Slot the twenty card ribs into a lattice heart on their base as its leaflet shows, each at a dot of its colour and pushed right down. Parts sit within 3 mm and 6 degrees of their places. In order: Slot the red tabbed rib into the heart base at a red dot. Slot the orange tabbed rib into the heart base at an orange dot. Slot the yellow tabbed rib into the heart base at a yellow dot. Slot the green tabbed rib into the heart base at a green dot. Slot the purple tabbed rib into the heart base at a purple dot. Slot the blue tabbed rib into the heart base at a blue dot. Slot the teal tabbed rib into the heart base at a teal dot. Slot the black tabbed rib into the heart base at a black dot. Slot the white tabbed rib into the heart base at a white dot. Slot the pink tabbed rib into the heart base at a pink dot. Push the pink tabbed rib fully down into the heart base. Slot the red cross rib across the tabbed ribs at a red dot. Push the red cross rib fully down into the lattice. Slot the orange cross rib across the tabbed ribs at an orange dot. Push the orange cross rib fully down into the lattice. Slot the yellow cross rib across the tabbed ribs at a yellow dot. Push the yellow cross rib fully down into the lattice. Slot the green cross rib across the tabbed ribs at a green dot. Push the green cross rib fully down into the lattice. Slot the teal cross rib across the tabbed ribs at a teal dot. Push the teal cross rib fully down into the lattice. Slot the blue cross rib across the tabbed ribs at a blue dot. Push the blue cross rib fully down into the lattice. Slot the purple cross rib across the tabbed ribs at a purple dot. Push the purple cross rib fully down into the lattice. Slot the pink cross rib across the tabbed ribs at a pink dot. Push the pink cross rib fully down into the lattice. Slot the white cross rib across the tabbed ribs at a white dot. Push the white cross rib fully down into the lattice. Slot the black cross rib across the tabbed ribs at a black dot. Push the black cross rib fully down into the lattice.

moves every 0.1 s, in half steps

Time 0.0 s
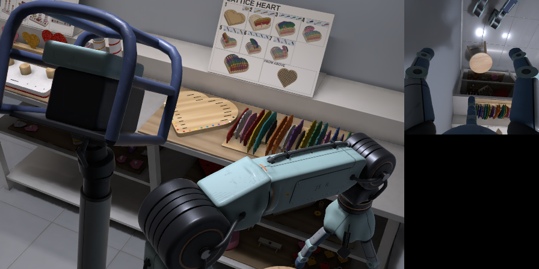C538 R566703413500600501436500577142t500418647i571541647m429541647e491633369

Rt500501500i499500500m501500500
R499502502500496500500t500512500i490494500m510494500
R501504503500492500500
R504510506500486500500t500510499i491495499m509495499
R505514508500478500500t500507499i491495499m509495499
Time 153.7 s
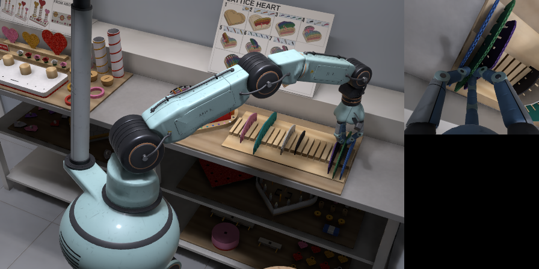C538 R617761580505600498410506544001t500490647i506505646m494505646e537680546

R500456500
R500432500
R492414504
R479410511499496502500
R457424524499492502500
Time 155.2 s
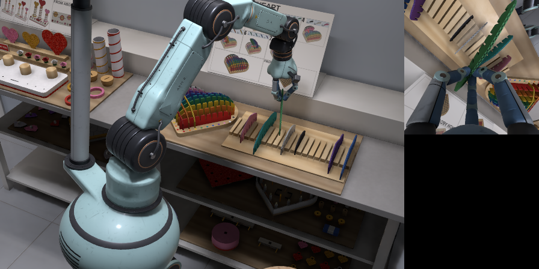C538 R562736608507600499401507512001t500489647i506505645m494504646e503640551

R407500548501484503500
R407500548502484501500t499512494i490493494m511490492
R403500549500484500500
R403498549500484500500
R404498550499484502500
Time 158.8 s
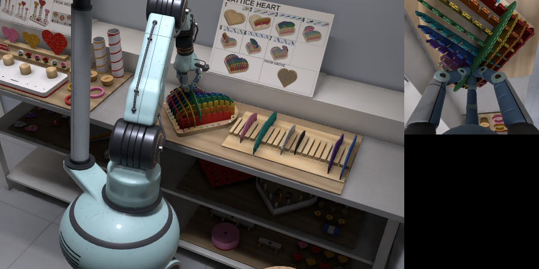C538 R486754647506600501406506465001t500490647i506505646m494504646e475644573

R500508500t498513493
Rt498512493m510490493
Rt498512493m510490492
Rt498512493m510491493
Rt498512493m509491493
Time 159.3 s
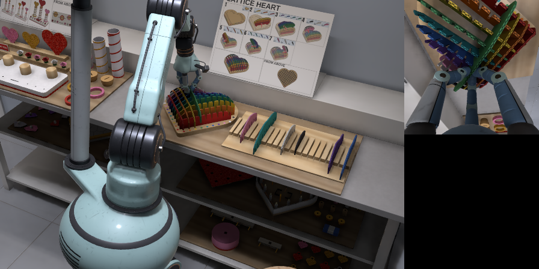C538 R486755647506600501406506465001t500490646i506505646m494504646e475644574

Rt498512493
Rt498512493
Rt499506497i496496497m505495497
Rt500500501i499500500m500500501
Rt500498500i502501500m498501500
Rt500496500i504502500m497502500
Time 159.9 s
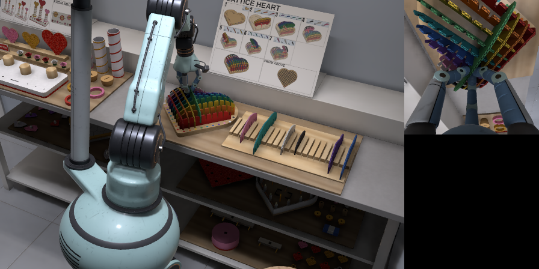C538 R486755647506600501406506465004t500487647i507506646m493505647e475644574

Rt500492499i508504500m490505499
Rm489505499
Rt500497500i506502501m492503500
Rm497501500
Rm500500501
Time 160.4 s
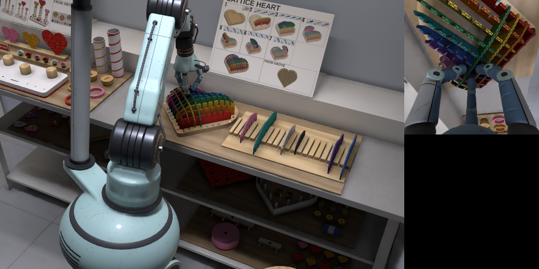C538 R486755647506600501406506465022t500481647i516509647m483510646e475644574

R498500499
R498492499
R498478499
R493476497
R479486492
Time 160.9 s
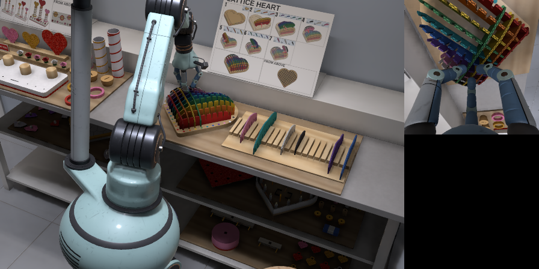C538 R485751646506600502406506465022t500481647i516509647m483510647e475642572

R477500493
R486512497
R498518499
R502520501
R500516500
